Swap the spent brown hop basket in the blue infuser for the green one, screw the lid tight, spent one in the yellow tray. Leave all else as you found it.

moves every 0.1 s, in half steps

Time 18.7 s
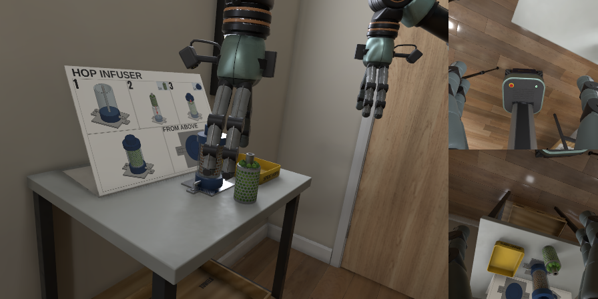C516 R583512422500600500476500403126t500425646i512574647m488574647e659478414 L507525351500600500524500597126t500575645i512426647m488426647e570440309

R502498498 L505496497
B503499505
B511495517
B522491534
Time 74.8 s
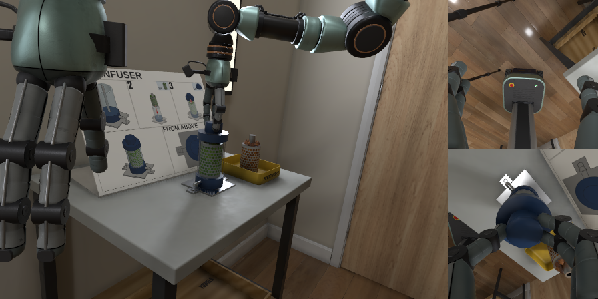C516 R497531430500600500475500597034t500474645i512525646m488526646e577471432 L473525310500600500487500599126t500575645i512426647m488426647e546439294

R502500502500620500500t500525491i500481494m500480494
R504500503500616500500t500523492i500483495m500482495
R504498503500616500500t500521493i500484495m500483495
R504500501502618500500t500520494i500486496m500485496
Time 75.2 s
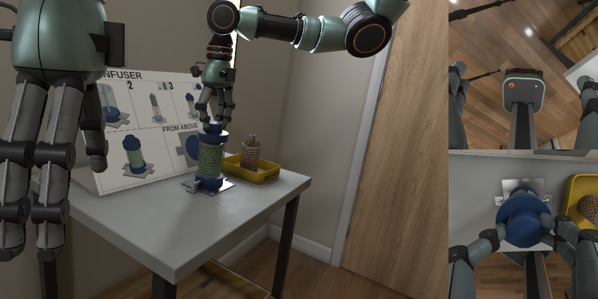C516 R497531430500600500565500576034t500474645i512525646m488526646e577471432 L473525310500600500487500599126t500575645i512426647m488426647e546439294

R504500501502610500500t500519494
R504498501500570500500t500518494i500487496m500486496
R502500498500528500500m500487496
R502500498t500517494i500488496
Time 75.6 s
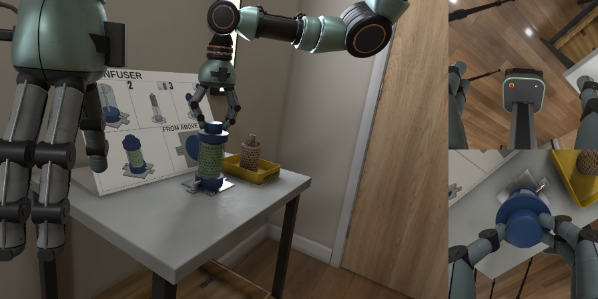C516 R497532430500600500595500533035t500473645i512525646m488526646e577471432 L473525310500600500487500599126t500575645i512426647m488426647e546439294

Rt500517495
Rt500513497i500491498m500490498
R504498499500502500500t500504499i500497499m500497499
R504498499500504500500t500499500i500501500m500501500
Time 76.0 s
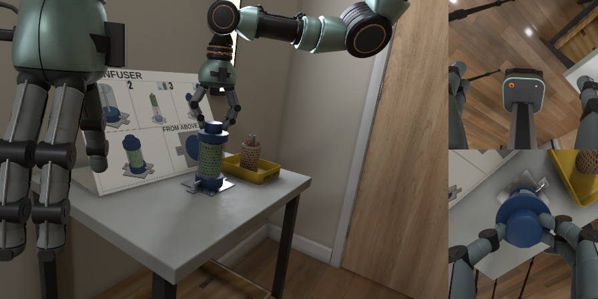C516 R497531430500600500595500531036t500472645i512525646m488526646e577471432 L473525310500600500487500599126t500575645i512426647m488426647e546439294

R502498498500500500500t500498500i500502500m500502500
R502498498500488500500t500497500i500503500m500503500
R502496498500448500500t500496500i500504500m500504500
R502496498500408500500t500494500i500507500m500506500
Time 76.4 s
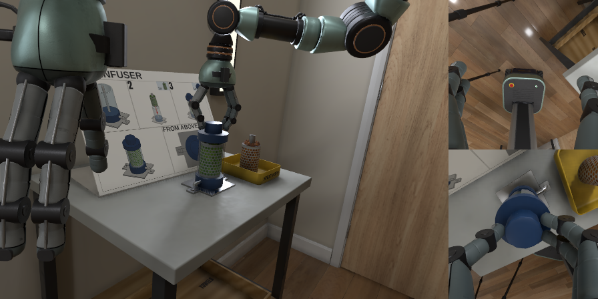C516 R497531431500600500585500553044t500469645i512529646m488530646e577471432 L473525310500600500487500599126t500575645i512426647m488426647e546439294

R502496498500388500500
R502498498500384500500t500497500
R502498498500382500500
R502496498500384502500
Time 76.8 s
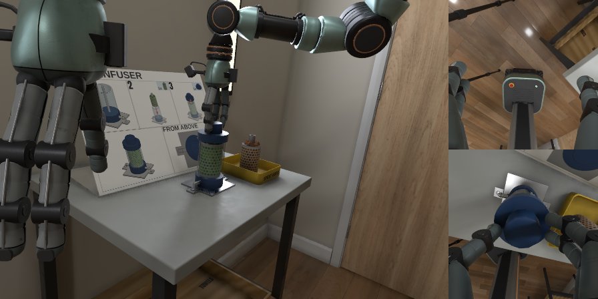C516 R497532431500600500518500598051t500465645i512534646m488534646e577471432 L473525310500600500487500599126t500575645i512426647m488426647e546439294

R502496498500384502500
R504498499500382500500
R504498499500384500500
R502496498500382500500
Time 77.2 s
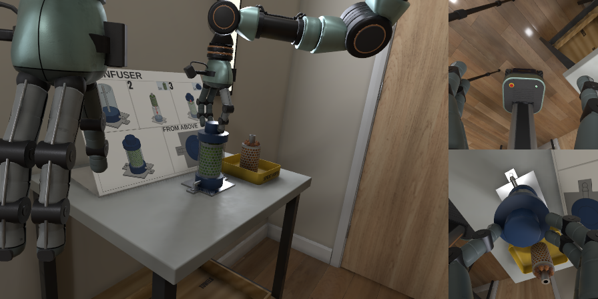C516 R498531431500600500438500579051t500465645i512534646m488534646e578471433 L473525310500600500487500599126t500575645i512426647m488426647e546439294

R502496498500382500500
R502498498500380500500
R502498498500382500500
R502498498500382500500
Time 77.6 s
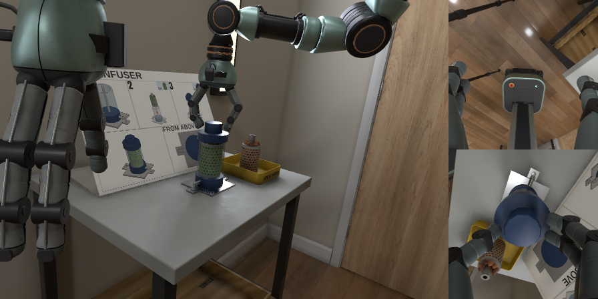C516 R498532431500600500401500516051t500465645i512534646m488534646e578471433 L473525310500600500487500599126t500575645i512426647m488426647e546439294

R503496496500380500500
R505498497500382500500
R502498498500382500500
R502498498500382500500
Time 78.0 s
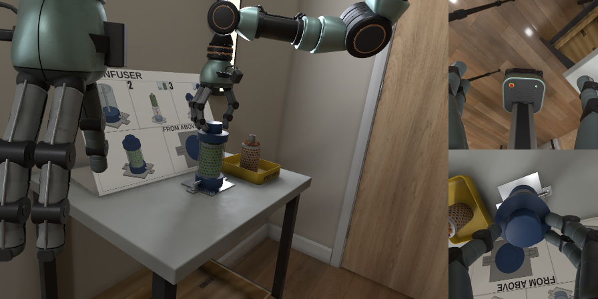C516 R498532430500600500430500428051t500465645i512534646m488534646e578471432 L473525310500600500487500599126t500575645i512426647m488426647e546439294

R502496498500380500500
R504496499500384500500
R504496499500382500500
R502498498500382500500
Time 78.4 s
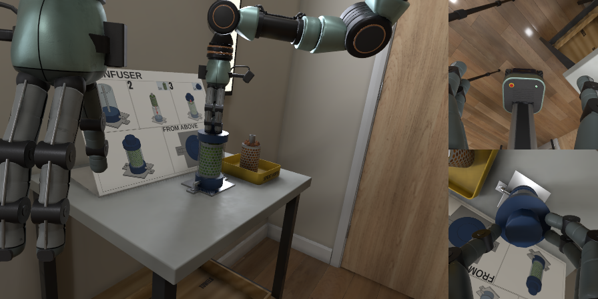C516 R498531430501600500507500400051t500465645i512534646m488534646e578471432 L473525310500600500487500599126t500575645i512426647m488426647e546439294

R502498498500384502500
R502498498500382502500
R502496498500382500500t500502500i500498500m500498500
R502496498500382500500t500511500i500489500m500489500
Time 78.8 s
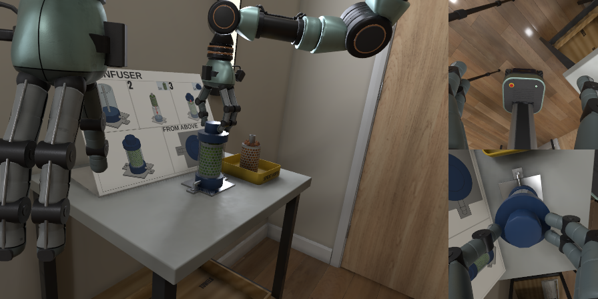C516 R498531430500600500579500439050t500466645i512533646m488533646e578471433 L473525310500600500487500599126t500575645i512426647m488426647e546439294

R502498498500382500500t500512500i500488500m500488500
R502498498500412500500t500501500i500499500m500499500
R503498496500456500500t500507498i500497499m500496499
Rt500518493i500489496m500488496
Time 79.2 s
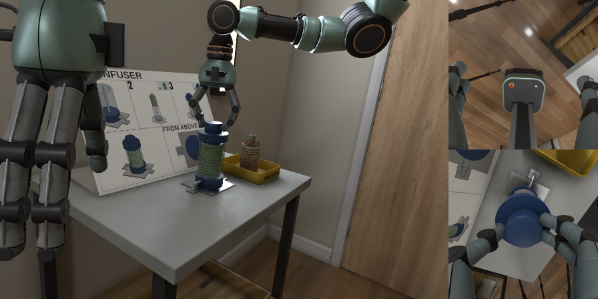C516 R498531430500600500599500485037t500472645i512526646m488527646e577471432 L473525310500600500487500599126t500575645i512426647m488426647e546439294

R504498499500504500500t500527489i500480494m500480494
R504496499500538500500i500482494
R504496499502582500500t500527490i500480494m500479494
R504496499502608500500
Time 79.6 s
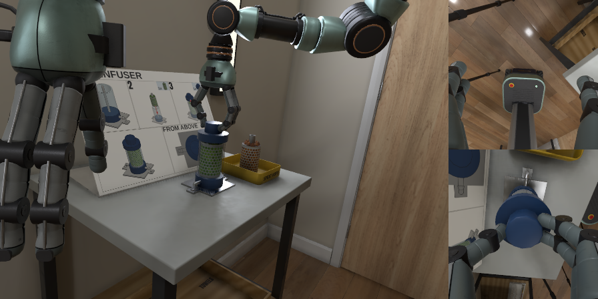C516 R498532431501600500586500450034t500474644i512525646m488525646e578471432 L473525310500600500487500599126t500575645i512426647m488426647e546439294

R505496497500618500500
R504496499500618502500i500481494
R502496498500618500500
R502496498500618500500
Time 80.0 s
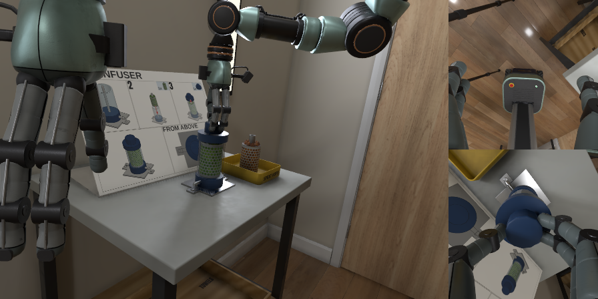C516 R498532431501600499519499402034t500474645i512525646m488525646e578471433 L473525310500600500487500599126t500575645i512426647m488426647e546439294

R502498498500618500500
R502496498502618500500
R502496498502618500500
R500498498500618500500
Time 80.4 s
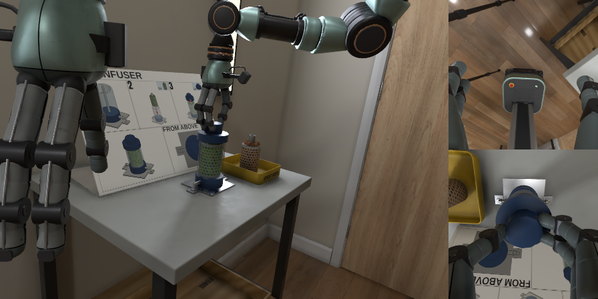C516 R498532430500600500439500421034t500474645i512525646m488525646e578471432 L473525310500600500487500599126t500575645i512426647m488426647e546439294

R500498498500620500500
R500496500500618500500
R500496500502620500500
R502498500502618500500
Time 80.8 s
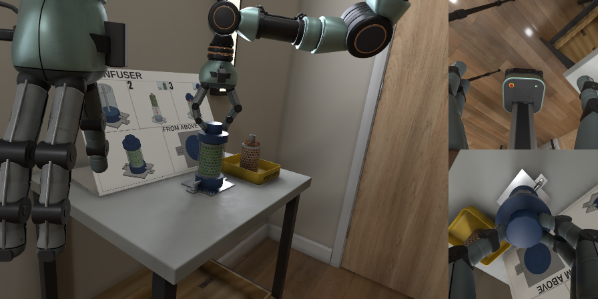C516 R498532430500600500400500493034t500474645i512525646m488525646e578471432 L473525310500600500487500599126t500575645i512426647m488426647e546439294

R502498500500618500500
R502496500500620500500
R502496502500616500500
R502498502500616500500
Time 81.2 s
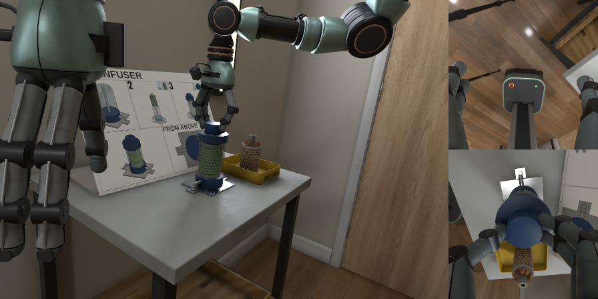C516 R498532430500600500422500563034t500474645i512524646m488525646e578471432 L473525310500600500487500599126t500575645i512426647m488426647e546439294

R502498500500618500500
R504496501500618500500
R504498501500620500500
R504498501500618498500
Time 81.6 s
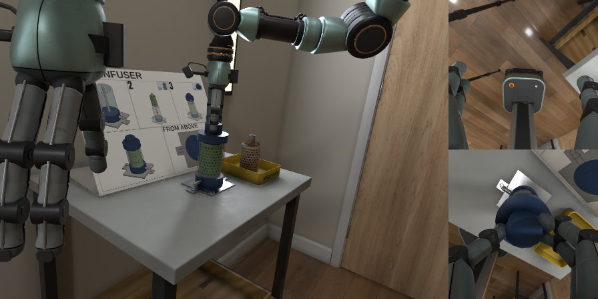C516 R497532430499600500506500600034t500473645i512524646m488525646e578471432 L473525310500600500487500599126t500575645i512426647m488426647e546439294

R504496501500618498500t500524491i500483495m500482494
R504498501500620500500t500522492i500485495m500484494
R504498501500618500500t500520493i500486496m500485495
R506496501500618500500t500519494i500487497m500486496
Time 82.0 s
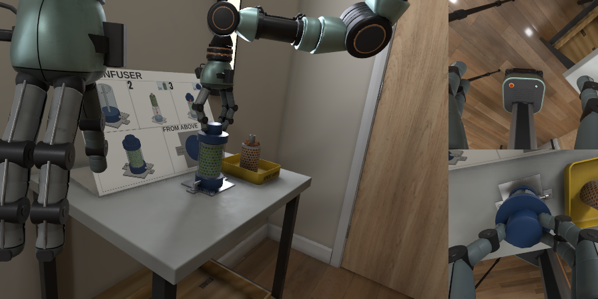C516 R497532430500600500572500569034t500473645i512524646m488525646e578471432 L473525310500600500487500599126t500575645i512426647m488426647e546439294

R504496499500598500500
R504498499500554500500
Rt500519494i500488496
Rt500518494m500487496
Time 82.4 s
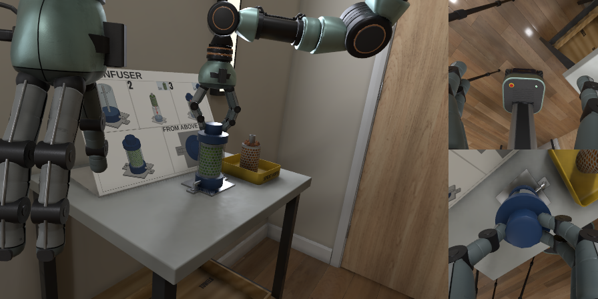C516 R497532430500600500595500531035t500473645i512525646m488525646e578471432 L473525310500600500487500599126t500575645i512426647m488426647e546439294

hold
Rt500510497i500493498m500493498
R504496499500504500500t500501500i500499500m500499500
Rt500499500i500501500m500501500
R504496499502500500500t500498500i500503500m500503500
R504498499502474500500t500497500i500504500m500504500
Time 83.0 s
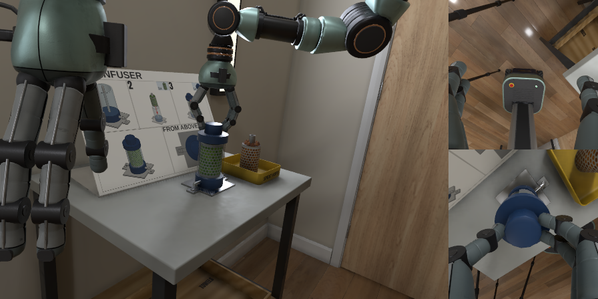C516 R498532431500600500595500530039t500470645i512526646m488527646e578471432 L473525310500600500487500599126t500575645i512426647m488426647e546439294

R502498498500430500500t500495500i500507500m500506500
R502498498500398500500t500494500i500507500m500506500
R502496498500386500500t500496500
R502496498500384500500t500499500
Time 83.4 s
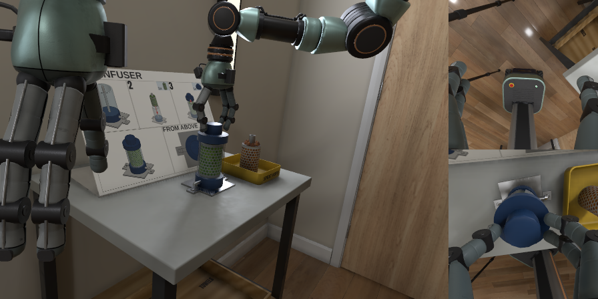C516 R498532431500600500559500581051t500465645i512533646m488533646e578471432 L473525310500600500487500599126t500575645i512426647m488426647e546439294

R502496498500384500500
R502498498500382500500
R502498498500382500500
R502498498500380500500
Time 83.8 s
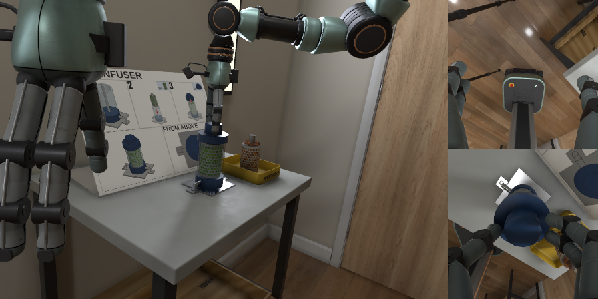C516 R498532430500600500478500598052t500465645i512534646m488534646e578471432 L473525310500600500487500599126t500575645i512426647m488426647e546439294

R502496498500382500500
R502496498500382500500
R502498498500382500500
R502498498500380500500
